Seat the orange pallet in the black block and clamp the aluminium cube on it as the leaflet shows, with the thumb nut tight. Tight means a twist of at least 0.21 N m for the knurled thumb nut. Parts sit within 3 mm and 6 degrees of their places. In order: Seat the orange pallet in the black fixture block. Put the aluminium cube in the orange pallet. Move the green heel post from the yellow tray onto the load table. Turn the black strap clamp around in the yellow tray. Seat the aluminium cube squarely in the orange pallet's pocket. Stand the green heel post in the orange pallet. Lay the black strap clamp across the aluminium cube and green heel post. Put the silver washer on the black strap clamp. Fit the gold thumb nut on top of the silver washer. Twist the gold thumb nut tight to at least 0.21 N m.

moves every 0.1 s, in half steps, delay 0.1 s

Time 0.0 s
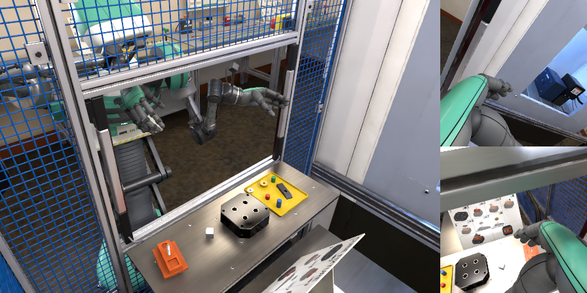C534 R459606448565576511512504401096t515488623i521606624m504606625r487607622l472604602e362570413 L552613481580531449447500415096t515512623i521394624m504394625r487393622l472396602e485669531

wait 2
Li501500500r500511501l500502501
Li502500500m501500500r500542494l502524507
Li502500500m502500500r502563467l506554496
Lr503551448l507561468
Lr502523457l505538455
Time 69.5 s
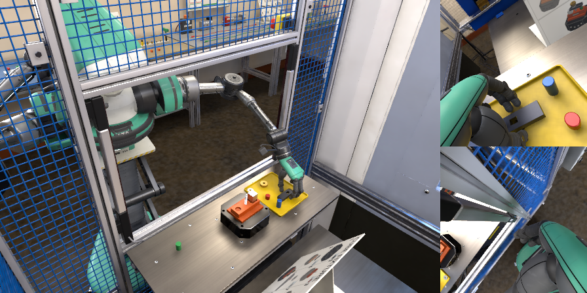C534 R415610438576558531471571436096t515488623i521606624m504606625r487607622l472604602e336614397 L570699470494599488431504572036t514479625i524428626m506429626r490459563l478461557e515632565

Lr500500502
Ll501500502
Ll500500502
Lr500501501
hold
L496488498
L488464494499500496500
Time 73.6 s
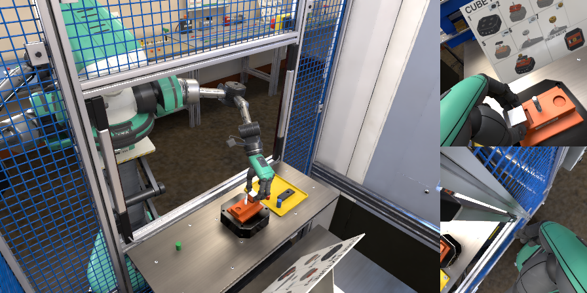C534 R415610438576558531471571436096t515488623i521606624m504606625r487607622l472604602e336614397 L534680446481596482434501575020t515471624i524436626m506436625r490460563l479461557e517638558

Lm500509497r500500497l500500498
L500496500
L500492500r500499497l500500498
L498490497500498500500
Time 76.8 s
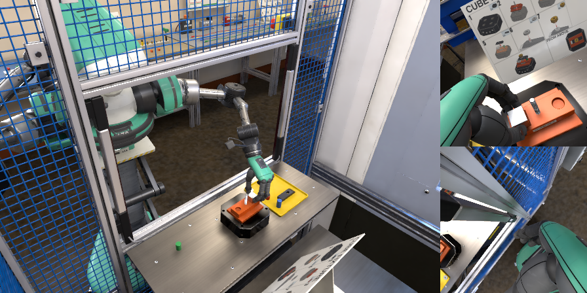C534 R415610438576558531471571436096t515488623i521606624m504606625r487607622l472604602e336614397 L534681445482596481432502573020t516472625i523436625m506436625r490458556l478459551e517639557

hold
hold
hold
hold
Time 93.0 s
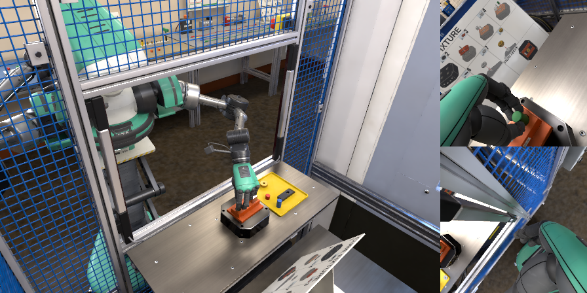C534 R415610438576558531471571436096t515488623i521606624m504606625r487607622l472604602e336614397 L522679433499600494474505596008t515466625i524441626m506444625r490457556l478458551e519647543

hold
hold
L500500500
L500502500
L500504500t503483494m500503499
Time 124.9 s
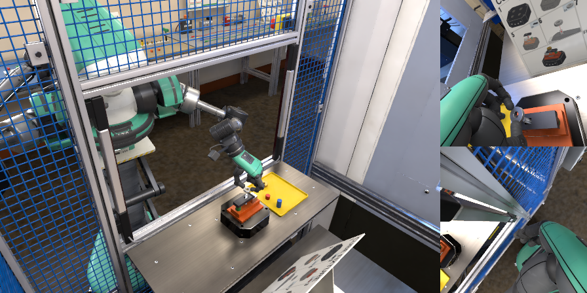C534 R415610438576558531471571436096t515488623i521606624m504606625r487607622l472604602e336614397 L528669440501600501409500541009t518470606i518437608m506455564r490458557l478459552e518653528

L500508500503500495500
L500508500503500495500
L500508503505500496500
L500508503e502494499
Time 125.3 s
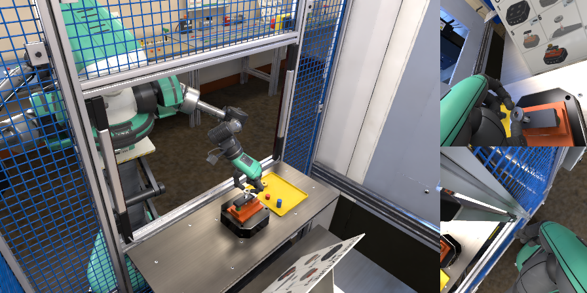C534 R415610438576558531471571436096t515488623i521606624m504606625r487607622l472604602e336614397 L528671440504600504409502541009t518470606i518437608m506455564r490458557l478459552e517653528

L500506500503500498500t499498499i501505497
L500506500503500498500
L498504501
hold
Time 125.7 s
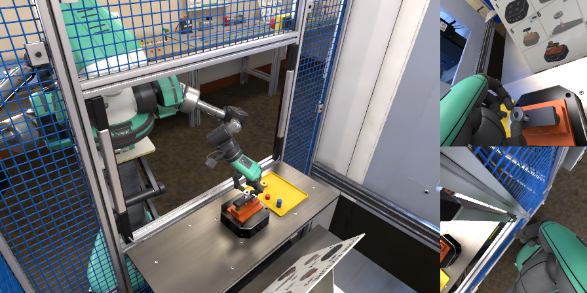C534 R415610438576558531471571436096t515488623i521606624m504606625r487607622l472604602e336614397 L528673440506600507409502541009t518470607i518437607m506455564r490458557l478459552e518653527

hold
hold
L500500500502500499500
L500500500503498498500
L500500500503498498500
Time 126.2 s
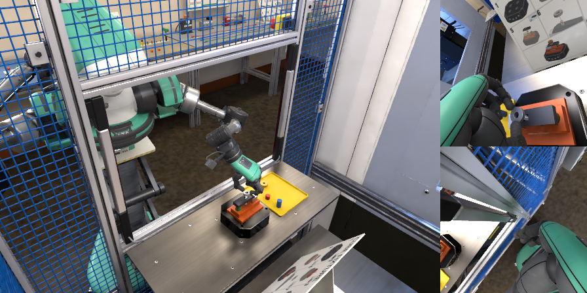C534 R415610438576558531471571436096t515488623i521606624m504606625r487607622l472604602e336614397 L528673440506600508409503541009t517470607i518437607m506455564r490458557l478459552e518653527

hold
L501502502
L501504502
L500506500
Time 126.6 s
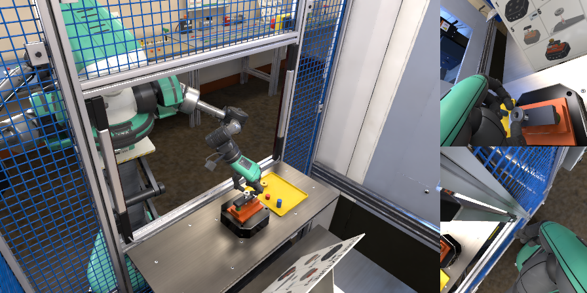C534 R415610438576558531471571436096t515488623i521606624m504606625r487607622l472604602e336614397 L529674441507599509409503540009t517470607i518437607m506455564r490458557l478459552e518653526

L500506500
L500508500
L500508500i500504499
L500508500
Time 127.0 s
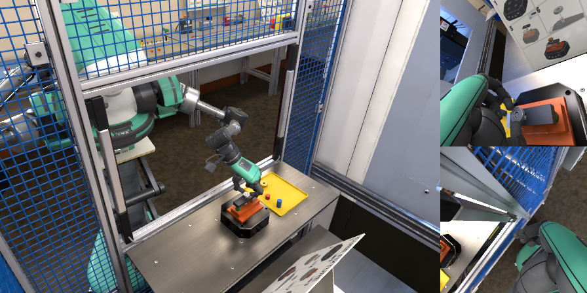C534 R415610438576558531471571436096t515488623i521606624m504606625r487607622l472604602e336614397 L529675441507599509409503540009t517470607i518437607m506455564r490458557l478459552e517653527

L500508500
L500508500
L501506502
hold
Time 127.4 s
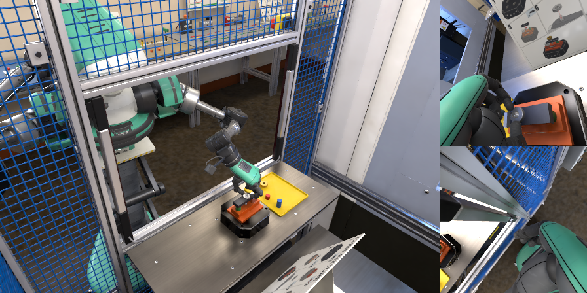C534 R415610438576558531471571436096t515488623i521606624m504606625r487607622l472604602e336614397 L528677440507599509409503540009t517470607i518437608m506455564r490458557l478459552e517654527

L500500500
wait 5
L500498500t500499499i501503499
Lt500499500i500501500
Lt500501500i500499500
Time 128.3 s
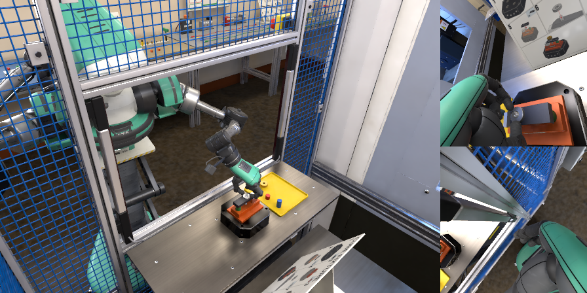C534 R415610438576558531471571436096t515488623i521606624m504606625r487607622l472604602e336614397 L528677441507599509409503540009t518470607i518437608m506455564r490458557l478459552e517654527

Lt500502500i500498500
Lt500503500i500497500
Lt499507500i499493500m500501504r500500502l501502502
Lt499505500m500500506r501503504l501502503
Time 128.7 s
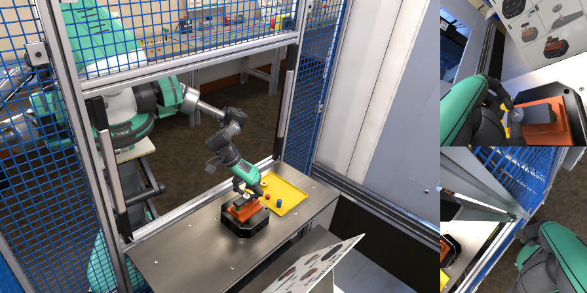C534 R415610438576558531471571436096t515488623i521606624m504606625r487607622l472604602e336614397 L528677440507599509409503540012t517472607i518436608m506455564r490458557l478459552e517654527

Li499495500m500500506r500502506l500501505
Lm500500506r500501505l500500504
Lr500500504l500500503
L501496502m500500503
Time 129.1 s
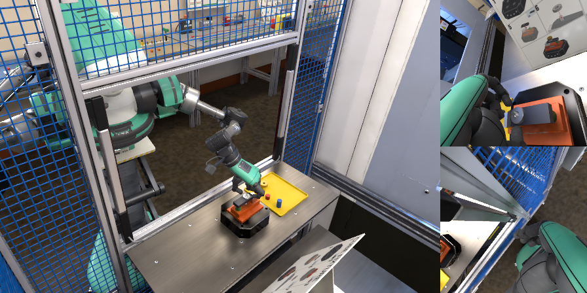C534 R415610438576558531471571436096t515488623i521606624m504606625r487607622l472604602e336614397 L528677440507599509409503540020t517477607i517429608m506456571r490460563l478461557e517654527

L501478502r500500502l501500502
L500458503m500500501
L503446510
L509448518
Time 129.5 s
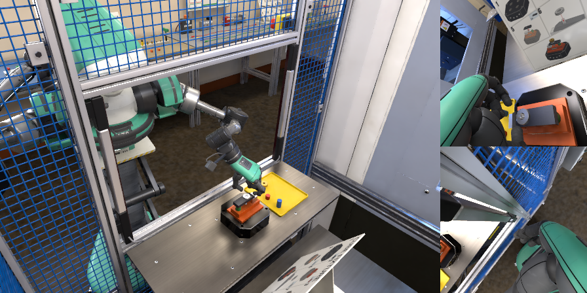C534 R415610438576558531471571436096t515488623i521606624m504606625r487607622l472604602e336614397 L529672441507599509409503540020t517477607i517429608m506456574r490460566l479461559e518653526

L513464526
L513484526
L508496517
L502498506
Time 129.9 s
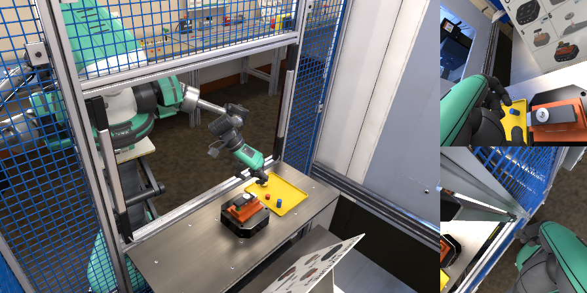C534 R415610438576558531471571436096t515488623i521606624m504606625r487607622l472604602e336614397 L531665445507599509409503540020t517477607i517429608m506456574r490460566l479461559e519650529

hold
hold
Lt500501501i500499502m500500501
Lt501505508i500492510m499499511
Lt502518516i501479517m498486535
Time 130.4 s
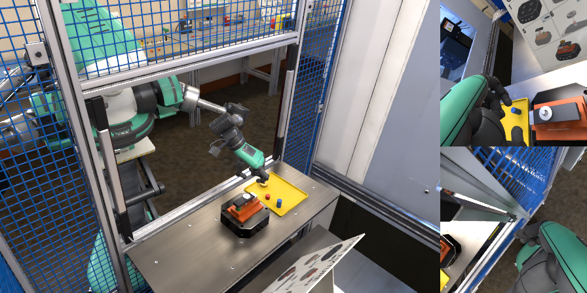C534 R415610438576558531471571436096t515488623i521606624m504606625r487607622l472604602e336614397 L531665446507599509409503540020t517477607i517428608m506456574r490460566l479461559e519650530

Lt499528515i505471513m499463546
Lt500528508i507477505m501443537
Lt499518501m502452516
Lt498507499i503496499m501473502
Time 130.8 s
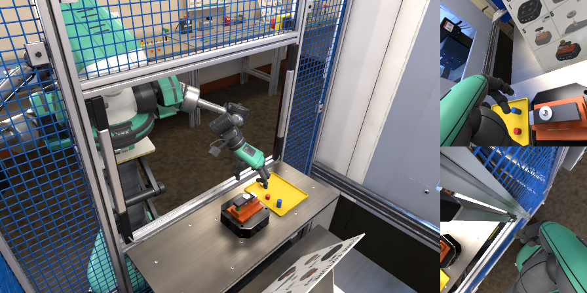C534 R415610438576558531471571436096t515488623i521606624m504606625r487607622l472604602e336614397 L531665446507599509409503540080t517504624i521398625m505422623r490460566l479461559e519650530

Lt498502500m500490499
hold
L502502506499496498500t499494501i500508501m500506500
L506508513495490497500t500489501i500514501m500512500
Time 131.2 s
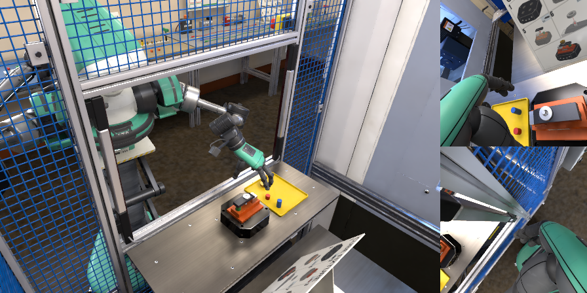C534 R415610438576558531471571436096t515488623i521606624m504606625r487607622l472604602e336614397 L531665446507599509409503540096t515512623i524394624m506394626r490460566l479461559e519650530

L510514523489480496500t500485501i500514501m500511500
L514522530483472495500t500488500i500512500m500511500
L515524534482468494500t500489500i500512500m500512500
L513524536482468494500t500488500i500511500m500512500
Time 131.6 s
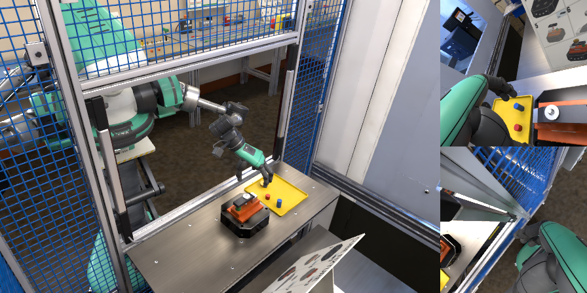C534 R415610438576558531471571436096t515488623i521606624m504606625r487607622l472604602e336614397 L533668450509600502404508527073t515497625i524411626m506407626r490460566l479461559e518651536

L513526536482468494500t500488500i500511500m500512500e495498539
L514526537484466492500t500490500i500505500m500507500e496496537
L514526537485466494500t500498500i500504500m500505500
L517528538486464496500t500498500i500502500m500504500
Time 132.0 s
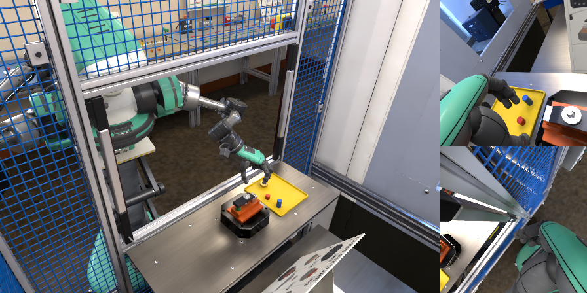C534 R415610438576558531471571436096t515488623i521606624m504606625r487607622l472604602e336614397 L536673457515599492401515502045t515483625i524424626m506422626r490460566l479461559e517651544

L517528538489464499500i500503499m500503499
L517528538494462502500t500493499i500504499m500504499r500500497l500500498
L517528538497462505500t500499500i500501500m500501500r500501500l500501500
L517528535499462508500i500499501r500500501l500500501e498506497
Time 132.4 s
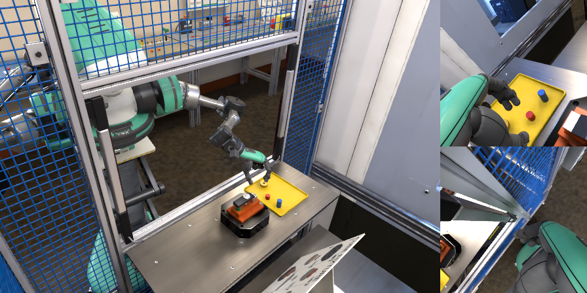C534 R415610438576558531471571436096t515488623i521606624m504606625r487607622l472604602e336614397 L540679465519597488405515474039t515480624i524427625m506426625r490460566l479461559e516652548

L519528533503464510500e508484494
L518526532506464513500t500501500i500499500e518458494
L519524533507464515500e519448495
L519524533506464513500e515456496
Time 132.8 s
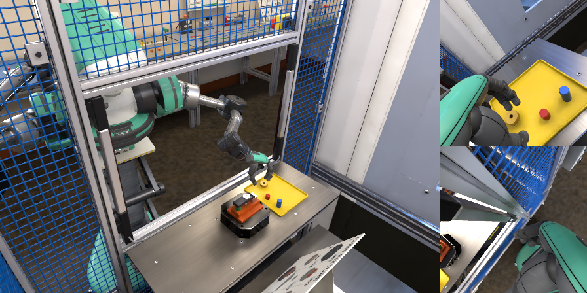C534 R415610438576558531471571436096t515488623i521606624m504606625r487607622l472604602e336614397 L544686473514599493414509450039t515480625i524426626m506426625r490460566l479461560e517649548

L516526533506466513500e511466494
L518524532506468513500e508474494
L516518526504472512500e507480492
L511514520505480509500e503490495
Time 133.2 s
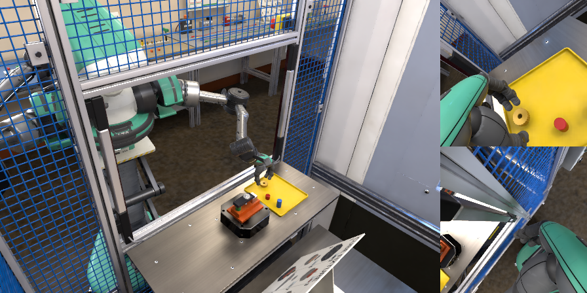C534 R415610438576558531471571436096t515488623i521606624m504606625r487607622l472604602e336614397 L548691480505600499429503429040t515481624i524426625m506426625r490460567l479461560e520641547

L504508512502488506500e502496499
hold
hold
L500498500
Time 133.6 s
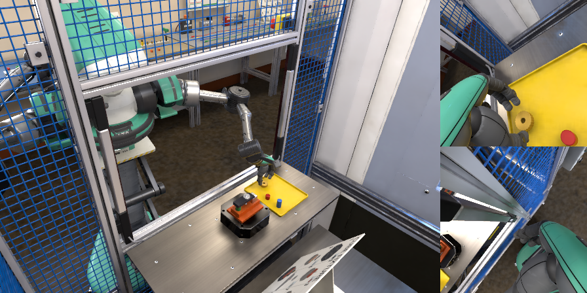C534 R415610438576558531471571436096t515488623i521606624m504606625r487607622l472604602e336614397 L549693483500600501437501422040t515481624i524426625m506426625r490460567l479461560e520639546

hold
L500506500
L498518501
L498524501
L500520500
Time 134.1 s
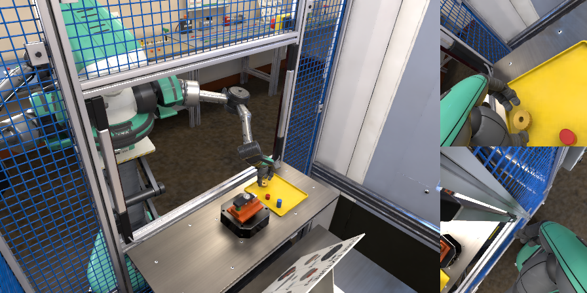C534 R415610438576558531471571436096t515488623i521606624m504606625r487607622l472604602e336614397 L549696483500600501437501422040t515481624i524426625m506426625r490460567l479461560e520640546

L500514500
hold
hold
hold
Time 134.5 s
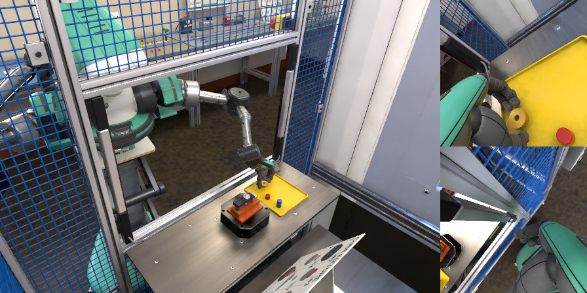C534 R415610438576558531471571436096t515488623i521606624m504606625r487607622l472604602e336614397 L549698483501600501437501422040t515481624i524426625m506426625r490460567l479461560e520641546

Lt500495500i500505500m500505500
hold
Lt500495500i500505500m500505500
Lt500496500i500505500m500505500
Lt500496500i500505500m500505500
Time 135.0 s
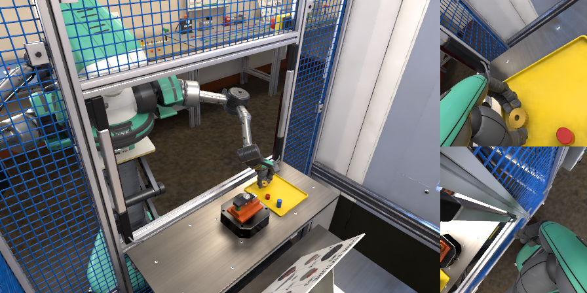C534 R415610438576558531471571436096t515488623i521606624m504606625r487607622l472604602e336614397 L549698483501600501437501422029t515476624i524431625m506432625r490460567l479461560e520641546

Lt500501500i500501500m500505500
Lt500497499i500502499m500501499r500500499
Lt501490498i499504499m500503498r500500498l500500498
Lt501484496i499506498m500505497r500500497l501500497
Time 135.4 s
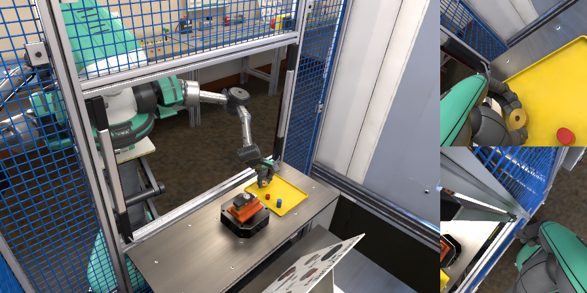C534 R415610438576558531471571436096t515488623i521606624m504606625r487607622l472604602e336614397 L549698483501600501437501422027t515476624i524433625m506434625r490460566l479461560e520641546

Lt501484496i499507498m500506498r500500497
Lr500500497l501499497
Li499508498m500506498r500500497
Lm500507498r500500497l500500498
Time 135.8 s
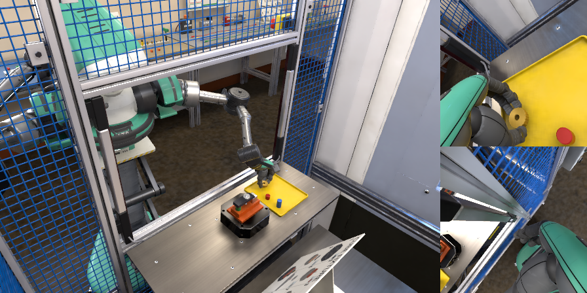C534 R415610438576558531471571436096t515488623i521606624m504606625r487607622l472604602e336614397 L549698483501600501437501422025t515473624i524433625m506434625r490460562l479460556e520641546

L500486500r500500497l500500498
L499464498
L495446491r500499497l500499498e508468494
L489442476e513444482
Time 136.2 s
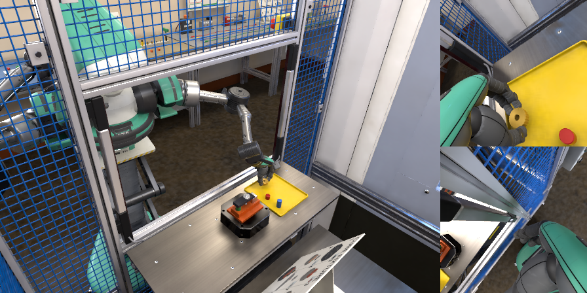C534 R415610438576558531471571436096t515488623i521606624m504606625r487607622l472604602e336614397 L549693483500600501437501423025t515474624i524433625m506435625r490460559l479460554e520640546

L484442467e514436469
L476446450r500499498l500499498e512438454
L467450432e509438431
L461450419e504440418
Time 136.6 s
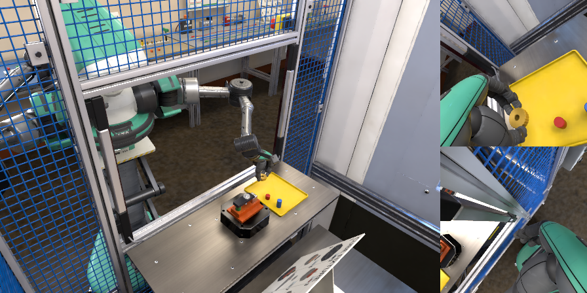C534 R415610438576558531471571436096t515488623i521606624m504606625r487607622l472604602e336614397 L544682474501600501437501422025t515474624i524433625m506435625r490459557l478459552e523628539

L460448414r499498499e496442411
L458452416e489446412
L458452416e481448415
L459454420500502500500e477458419
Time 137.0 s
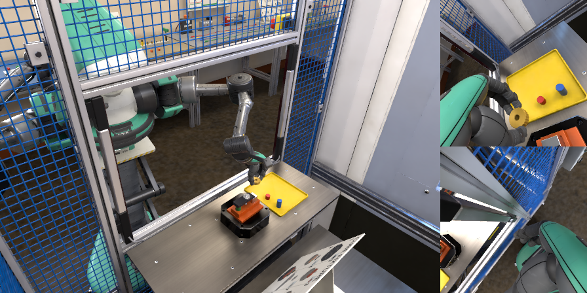C534 R415610438576558531471571436096t515488623i521606624m504606625r487607622l472604602e336614397 L536672456501600501437501422025t515474624i524433625m506435625r490457556l478458551e522615521

L462456423e472460426
L469464438e472466436
L478474456e475466456
L487486474e484478477
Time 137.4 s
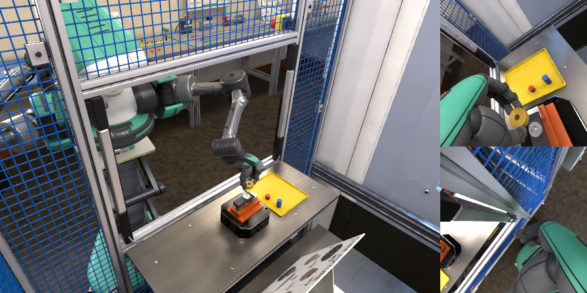C534 R415610438576558531471571436096t515488623i521606624m504606625r487607622l472604602e337614397 L528663441501600502437502423025t515474624i524433625m506435625r490457556l478458551e516607505

L495492491
hold
hold
L498502501
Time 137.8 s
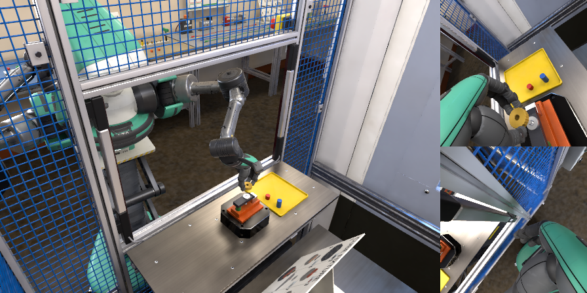C534 R415610438576558531471571436096t515488623i521606624m504606625r487607622l472604602e337614397 L527662439501600501437501423025t515474624i524433625m506435625r490457556l478458551e514604502

L498512501e500496497
L500522503e493490498
L501524502
L500522500
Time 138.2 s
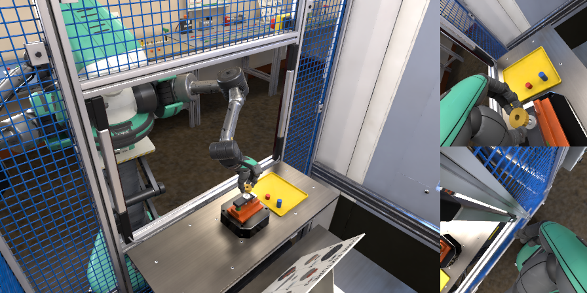C534 R415610438576558531471571436096t515488623i521606624m504606625r487607622l472604602e336614397 L527665439501600501437501423025t515474624i524433625m506435625r490457556l478458551e514603501

L500512500
hold
hold
hold
hold
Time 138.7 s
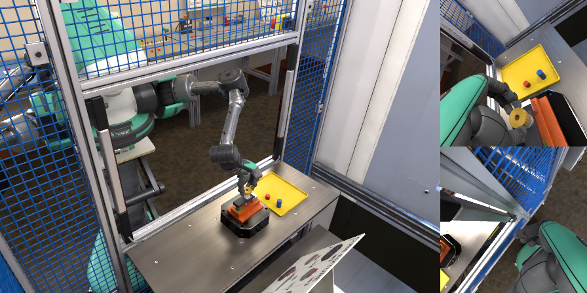C534 R415610438576558531471571436096t515488623i521606624m504606625r487607622l472604602e336614397 L527668439501600501437501423025t515474624i524433625m506435625r490457556l478458551e514604501

L500500500
L500500500501498502500
L500500500
L500502500
hold
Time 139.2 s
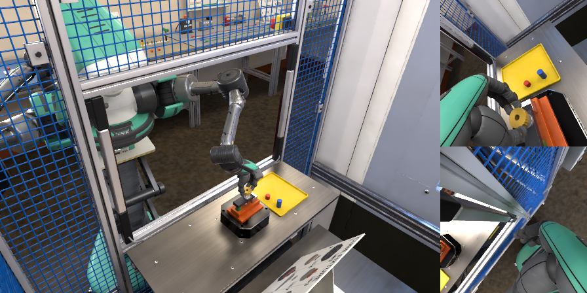C534 R415610438576558531471571436096t515488623i521606624m504606625r487607622l472604602e336614397 L527668439500600502437501422025t515474624i524433625m506435625r490457556l478458551e514604501

L500502500
L500502500
L500502500
hold
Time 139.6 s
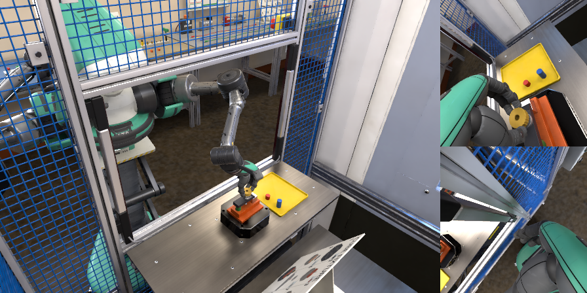C534 R415610438576558531471571436096t515488623i521606624m504606625r487607622l472604602e336614397 L527669439500600502437501422025t515474624i524433625m506435625r490457556l478458551e514605501

L498502501
hold
L500502500
L500498500
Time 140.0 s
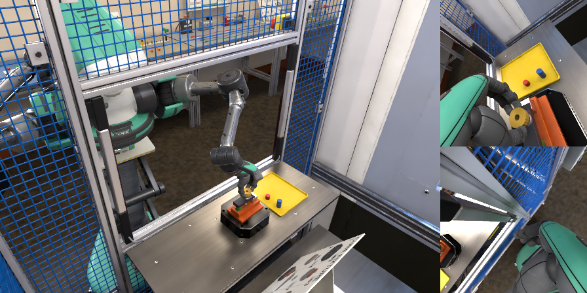C534 R415610438576558531471571436096t515488623i521606624m504606625r487607622l472604602e336614397 L527669439500600502437501422025t515474624i524433625m506435625r490457556l478458551e514605501

hold
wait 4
L500500500498522501500
L500500500498550501500
L501498502498576501500
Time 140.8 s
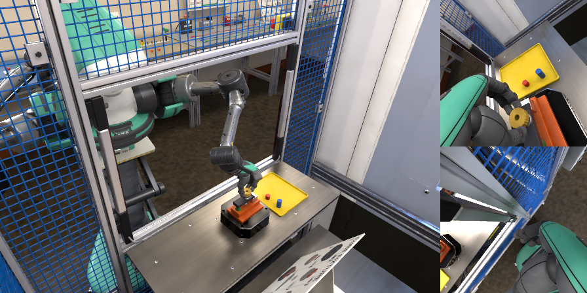C534 R415610438576558531471571436096t515488623i521606624m504606625r487607622l472604602e336614397 L527669439500600502433501426025t515473624i524433625m506435625r490457556l478458551e514604502

L501500502500596503500e519488569
L501500502500604503500
L501498502498606501500e519502595
L502498499498606501500
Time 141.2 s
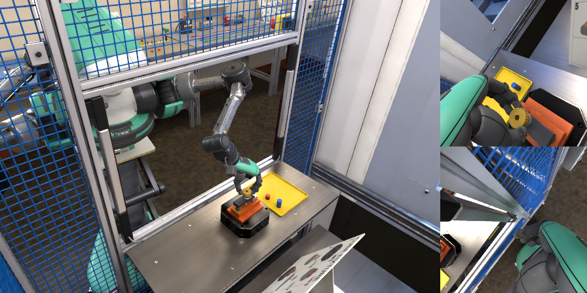C534 R415610438576558531471571436096t515488623i521606624m504606625r487607622l472604602e336614397 L528669439499600502402500482025t515474624i524433625m506435625r490457556l478458551e518603516

L500500500500606503500
L500500500500606503500e506528597
L500500500500606503500
L500498500500602503500
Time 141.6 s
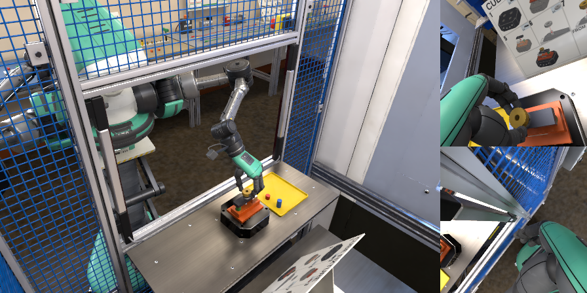C534 R415610438576558531471571436096t515488623i521606624m504606625r487607622l472604602e336614397 L528669439500600502418498557025t516474624i524433625m506435625r490457556l478458551e521607536

L500500500498596504500
L500500500498592504500
L500500500498590504500
L500500500500590503500
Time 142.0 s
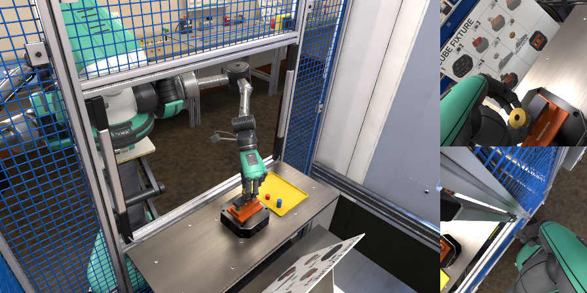C534 R415610438576558531471571436096t515488623i521606624m504606625r487607622l472604602e336614397 L528669439500600502476498597025t516474624i524433625m506435625r490457556l478458551e521613546

L500500500500590503500e508526468
L498500501501592504500
L498500501501600504500
L497500500501606504500
